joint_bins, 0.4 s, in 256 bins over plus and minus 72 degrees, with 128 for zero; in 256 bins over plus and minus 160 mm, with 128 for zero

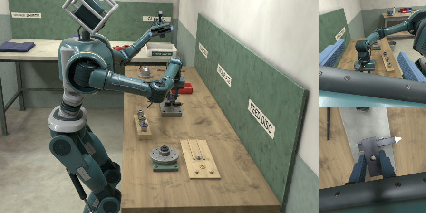R joints 75 3 -75 78 -103 85 -18, 465 105 88, 0 28 -96, 100 0 0, 28. L joints 48 54 -4 91 -37 90 -61, 412 270 399, -2 -100 -7, -96 4 -28, 110. Torso joints 386. Base. Camera 215 -1731 758, 9 93 -36, 100 -9 4

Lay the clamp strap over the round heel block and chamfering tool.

125 128 126 127 126 125 127 41 128 128 128 128 128 128 128 255 128 128 128 128
